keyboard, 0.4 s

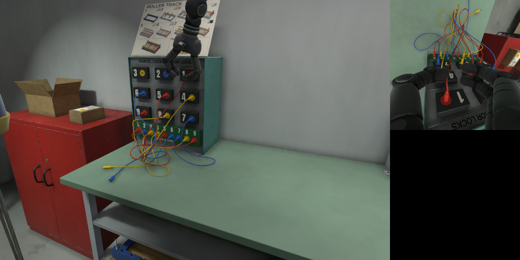R -61 83 952, -24 93 27, -90 -32 30, 22, tips 0 -23 158, 15 22 160, -15 21 160. Base. Camera 464, 0 31 95, 100 -1 0

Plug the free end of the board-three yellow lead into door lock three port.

> a73 f65 s35 i2 q25 l8
